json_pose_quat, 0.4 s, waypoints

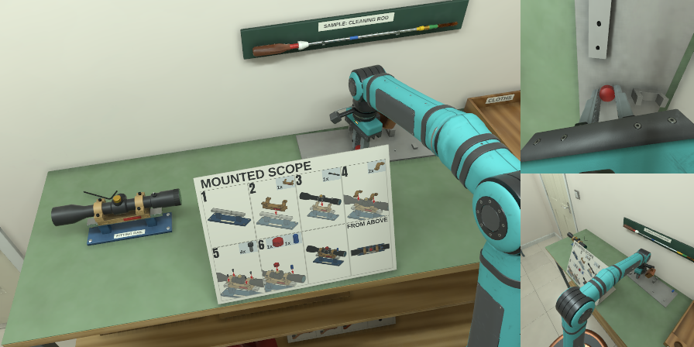R 751 72 874, 0 0 -100, 96 29 0, 25. Base. Camera -147 447 1757, 69 -6 -72, -15 -99 -7
{"arm": {"position": [0.751, 0.072, 0.874], "rotation": [0.000, -0.598, -0.802, 0.000], "gripper": 0.025}, "base": [0.000, 0.000, 0.000]}

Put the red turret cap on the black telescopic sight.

{"arm": {"position": [0.747, 0.089, 0.902], "rotation": [-0.001, -0.596, -0.803, -0.002], "gripper": 0.021}, "base": [0.000, -0.001, 0.000]}
